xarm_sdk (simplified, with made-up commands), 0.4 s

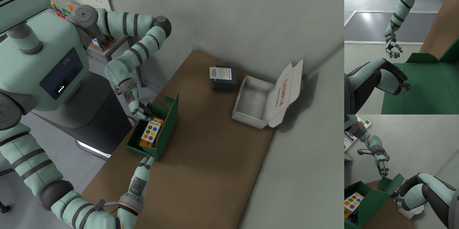R 571 -171 1022, -7 61 -79, 6 79 60, 10, tips 14 29 103, 18 50 104, 4 54 105. L 497 -15 1002, 75 4 -66, -37 85 -37, 8, tips 13 -28 104, 17 -48 105, 3 -49 105. Base. Camera 672 -227 1574, -16 40 -90, 92 40 1
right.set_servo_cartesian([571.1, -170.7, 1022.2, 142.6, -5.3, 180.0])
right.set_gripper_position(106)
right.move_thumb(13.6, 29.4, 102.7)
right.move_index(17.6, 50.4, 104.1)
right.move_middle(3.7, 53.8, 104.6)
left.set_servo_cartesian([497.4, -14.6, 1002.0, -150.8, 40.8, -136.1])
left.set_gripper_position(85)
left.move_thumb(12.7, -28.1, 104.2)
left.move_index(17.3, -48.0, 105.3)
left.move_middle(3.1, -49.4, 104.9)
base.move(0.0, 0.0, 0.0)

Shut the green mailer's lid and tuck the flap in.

right.set_servo_cartesian([600.7, -127.2, 971.8, 147.6, 0.1, 191.7])
right.set_gripper_position(210)
right.move_thumb(13.1, 22.7, 104.5)
right.move_index(17.8, 55.2, 104.8)
right.move_middle(3.7, 56.0, 104.9)
left.set_servo_cartesian([515.9, -12.3, 1042.8, -150.0, 59.0, -155.8])
left.set_gripper_position(26)
left.move_thumb(12.7, -29.3, 104.4)
left.move_index(17.3, -47.8, 105.4)
left.move_middle(3.3, -47.4, 105.1)
base.move(-0.2, 0.0, 0.0)
